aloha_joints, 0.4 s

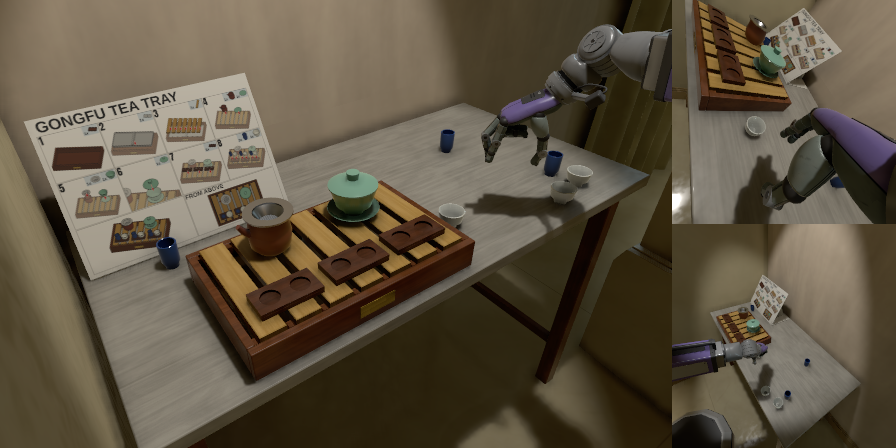R joints 18 83 10 33 -62 -63, 599 -73 144, 1 0 -100, 82 57 1, 70, tips 15 5 122, 23 90 123, 7 90 123, -9 31 78, -18 33 70. Torso joints 683. Base. Camera 202 715 575, 62 -53 -58, -66 -75 -3
[0.311, 1.449, 0.010, 0.577, -1.082, -1.095, 0.75, 0.015, 0.005, 0.122, 0.023, 0.090, 0.123, 0.007, 0.090, 0.123, -0.009, 0.031, 0.078, -0.018, 0.033, 0.070, 0.683, 0.000, 0.000, 0.000]

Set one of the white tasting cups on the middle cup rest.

[0.534, 1.455, 0.030, 0.650, -1.335, -1.456, 0.75, 0.015, 0.005, 0.122, 0.023, 0.090, 0.123, 0.007, 0.090, 0.123, -0.009, 0.031, 0.078, -0.018, 0.032, 0.071, 0.683, 0.000, 0.000, 0.000]
